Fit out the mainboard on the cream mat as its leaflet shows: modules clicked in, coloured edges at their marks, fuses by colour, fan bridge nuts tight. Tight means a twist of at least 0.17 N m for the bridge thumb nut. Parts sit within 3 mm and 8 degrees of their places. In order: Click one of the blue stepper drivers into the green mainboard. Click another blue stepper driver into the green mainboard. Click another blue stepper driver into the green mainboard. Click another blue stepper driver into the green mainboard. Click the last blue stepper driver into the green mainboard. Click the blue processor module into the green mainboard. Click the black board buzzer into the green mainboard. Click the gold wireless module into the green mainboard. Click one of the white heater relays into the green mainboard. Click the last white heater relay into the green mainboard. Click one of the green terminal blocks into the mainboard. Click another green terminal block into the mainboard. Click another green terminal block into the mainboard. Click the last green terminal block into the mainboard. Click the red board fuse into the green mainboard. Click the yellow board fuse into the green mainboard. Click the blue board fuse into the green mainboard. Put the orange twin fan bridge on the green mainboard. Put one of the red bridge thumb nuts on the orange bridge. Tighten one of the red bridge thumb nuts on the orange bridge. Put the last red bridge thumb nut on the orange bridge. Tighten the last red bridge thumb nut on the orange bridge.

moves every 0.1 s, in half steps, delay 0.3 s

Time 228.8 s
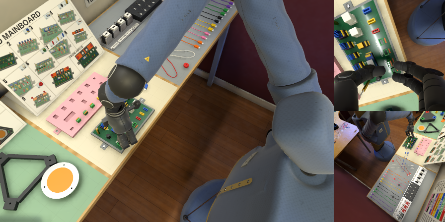C559 R465708351498600501553502415016t500480658i515519660m485518660e544575416

R520498487499500498500
R519502488498500497500e500500504
R512508493
R504508495
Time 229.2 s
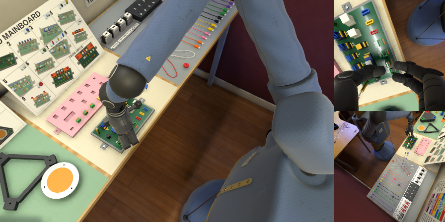C559 R466708350498600500553501415016t500480658i515519660m485518660e545575417

R501506497
R499504498
R499506498
R500512500
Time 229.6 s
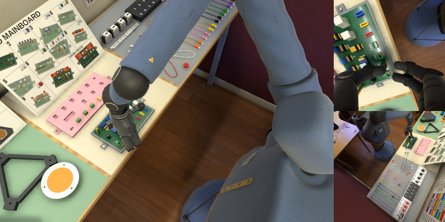C559 R469709349500600500553500415016t500480658i515519660m485518660e544575417

R500514500
R500518500t500499503
R500520500t500498504
R502522499t500497505
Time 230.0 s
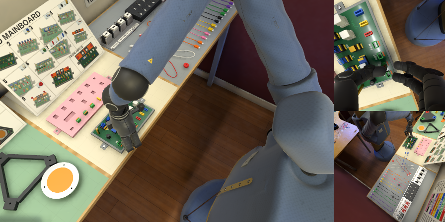C559 R469710349499600500553500415014t500481656i515519660m485518660e544575417

Rt500496506
R503516498t500494507
Rt500494508
Rt500493509
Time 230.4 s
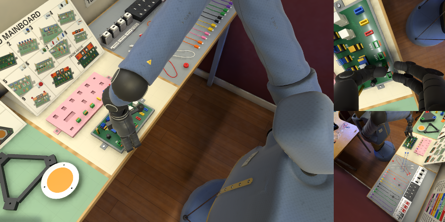C559 R468712349499600500553501415012t500483655i515519660m485518660e543576417

Rt500492510
R503506498t500491510
R503494498t500490510
R497474502t500489509e514492500
R482454509e518482496
R454446517t500498500e507486489
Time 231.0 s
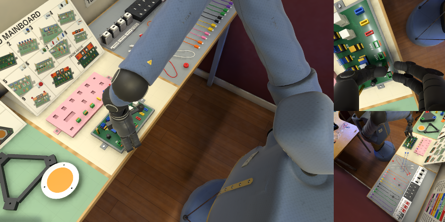C559 R468711349499600500553501415012t500483657i515519660m485518660e543576417

R428450524499500498500t500506495i500499500e488494481
R409468531t500507494e470504474
R401480534e459512472
R399494535500502500500e450520470
